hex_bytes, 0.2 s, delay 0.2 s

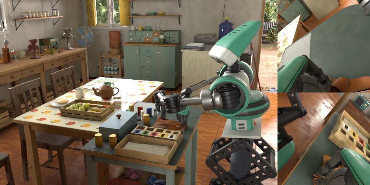R 287 774 1775, -1 100 1, -34 1 -94, 0, tips 16 37 125, 24 48 125, 7 49 126, -10 43 56, -22 42 51. L 153 756 1882, 1 100 0, -16 0 -99, 0, tips 15 -40 124, 24 -47 125, 6 -49 126, -10 -43 56, -22 -42 51. Base. Camera 1594, -1 29 96, 100 2 0

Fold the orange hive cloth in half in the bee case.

8017E2801800800800FFF7D06E28A18388CF85181A8DD8658097E98578017F4828800800800800800800FFF800800800800800800800800800800800800800800800800800800
